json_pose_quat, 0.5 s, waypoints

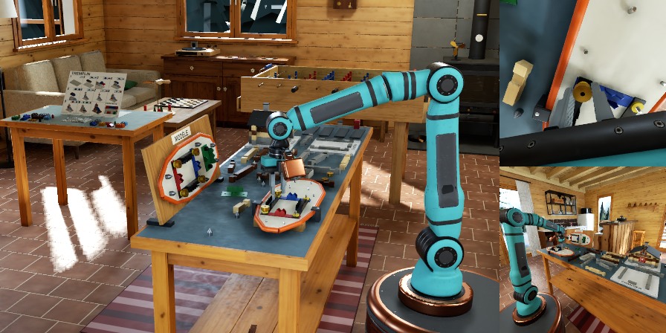R 638 -49 65, 1 0 -100, -98 -20 -1, 27. Base. Camera 965 1904 735, -11 -95 -28, -99 12 0
{"arm": {"position": [0.638, -0.049, 0.065], "rotation": [0.002, -0.774, 0.634, -0.002], "gripper": 0.027}, "base": [0.000, 0.000, 0.000]}

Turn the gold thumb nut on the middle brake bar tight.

{"arm": {"rotation": [0.003, -0.273, 0.962, 0.001], "gripper": 0.000}}
